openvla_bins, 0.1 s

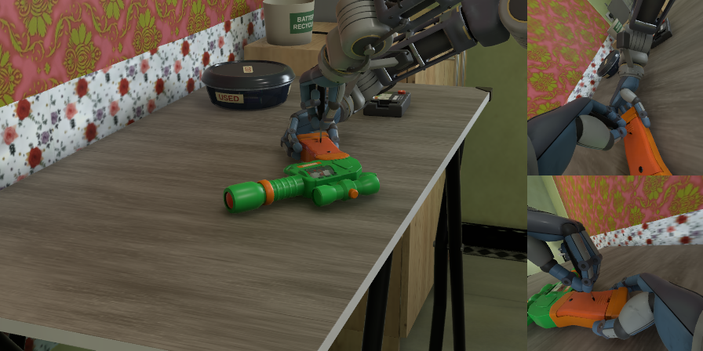R 81 -43 1418, 10 72 -69, -99 5 -9, 43, tips 13 10 105, 20 65 105, 5 65 106, -9 36 47. L 93 -83 1379, -3 90 44, 47 40 -79, 0, tips 13 -38 102, 19 -47 105, 5 -46 104, -8 -36 46. Camera 446, -2 -94 -33

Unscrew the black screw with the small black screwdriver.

128 128 128 128 128 128 88 127 127 128 128 128 128 129 129 128 128 128 128 129 127 124 128 137 131 0 128 128 128 128 128 128 128 129 128 128 128 128
